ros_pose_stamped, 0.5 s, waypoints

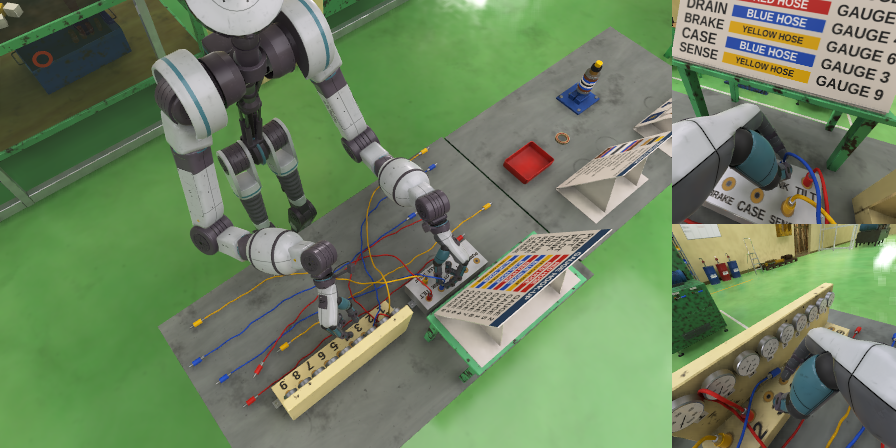R 692 -155 109, 47 35 -81, 47 -88 -11, 13, tips 21 34 153, 23 81 155, 9 54 93. L 760 172 102, 29 -56 -77, -86 -51 4, 0, tips 21 -46 152, 24 -73 154, 9 -54 88. Base. Camera 1021 -468 1580, -38 30 -88, 62 78 0
right_pose: {position: {x: 0.6923, y: -0.1550, z: 0.1091}, orientation: {x: -0.927, y: -0.215, z: -0.283, w: 0.125}}
right_gripper: {position: 0.0132}
right_thumb: {thumb_x: 0.0211, thumb_y: 0.0341, thumb_z: 0.1534}
right_index: {index_x: 0.0231, index_y: 0.0813, index_z: 0.1545}
right_middle: {middle_x: 0.0088, middle_y: 0.0540, middle_z: 0.0927}
left_pose: {position: {x: 0.7597, y: 0.1716, z: 0.1016}, orientation: {x: 0.821, y: -0.462, z: 0.282, w: 0.183}}
left_gripper: {position: 0.0000}
left_thumb: {thumb_x: 0.0210, thumb_y: -0.0461, thumb_z: 0.1516}
left_index: {index_x: 0.0242, index_y: -0.0729, index_z: 0.1538}
left_middle: {middle_x: 0.0087, middle_y: -0.0538, middle_z: 0.0880}
base: {forward: 0.0000, left: 0.0000, turn_left: 0.000}

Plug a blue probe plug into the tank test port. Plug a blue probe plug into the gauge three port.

right_pose: {position: {x: 0.6918, y: -0.1549, z: 0.1086}, orientation: {x: -0.927, y: -0.215, z: -0.282, w: 0.125}}
right_gripper: {position: 0.0136}
right_thumb: {thumb_x: 0.0212, thumb_y: 0.0337, thumb_z: 0.1534}
right_index: {index_x: 0.0231, index_y: 0.0816, index_z: 0.1545}
right_middle: {middle_x: 0.0088, middle_y: 0.0540, middle_z: 0.0928}
left_pose: {position: {x: 0.7596, y: 0.1717, z: 0.0972}, orientation: {x: 0.821, y: -0.462, z: 0.281, w: 0.183}}
left_gripper: {position: 0.0004}
left_thumb: {thumb_x: 0.0235, thumb_y: -0.0641, thumb_z: 0.1458}
left_index: {index_x: 0.0274, index_y: -0.0535, index_z: 0.1468}
left_middle: {middle_x: 0.0088, middle_y: -0.0540, middle_z: 0.0808}
base: {forward: -0.0001, left: 0.0000, turn_left: 0.000}
